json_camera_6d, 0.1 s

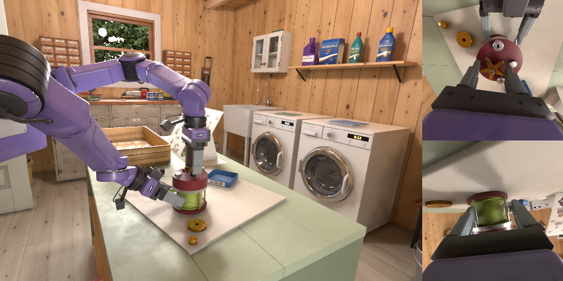R -115 170 741, 68 47 57, -53 -22 82, 80. L -53 78 721, -4 97 23, -39 -23 89, 54. Base. Camera 394, 4 -97 -23
{"right": {"position": [-0.115, 0.170, 0.741], "rotation": [-0.506, 0.856, -0.103, -0.534, -0.217, 0.817], "gripper": 0.080}, "left": {"position": [-0.053, 0.078, 0.721], "rotation": [-0.921, 0.057, -0.386, -0.389, -0.229, 0.892], "gripper": 0.054}, "base": [0.000, 0.000, 0.000]}

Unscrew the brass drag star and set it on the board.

{"right": {"position": [-0.115, 0.170, 0.741], "rotation": [-0.507, 0.856, -0.103, -0.533, -0.218, 0.818], "gripper": 0.071}, "left": {"position": [-0.053, 0.078, 0.721], "rotation": [-0.820, 0.103, -0.564, -0.572, -0.213, 0.792], "gripper": 0.044}, "base": [0.000, 0.000, 0.000]}
